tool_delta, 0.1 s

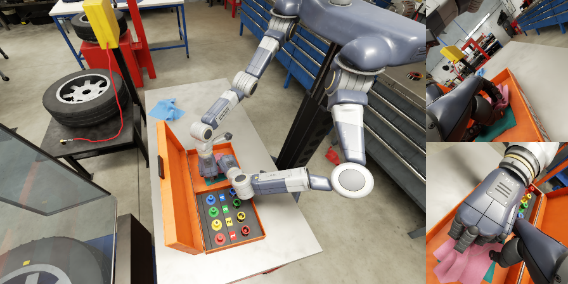R -14 761 454, -4 94 34, 24 33 -91, 21, tips 15 29 125, 24 65 125, 6 65 125, -10 40 65, -22 39 59. L 59 761 474, -13 94 32, 24 34 -91, 20, tips 15 -29 124, 24 -64 125, 6 -64 125, -10 -40 66, -21 -39 59. Base. Camera 817, -1 77 63, 100 1 0

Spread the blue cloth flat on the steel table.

R500502495497500500506t500496500i500504500m500504500r500500501l501500501 L499502495497500500507t500504500i500495500m500495500r500500500l500500500 B500500500
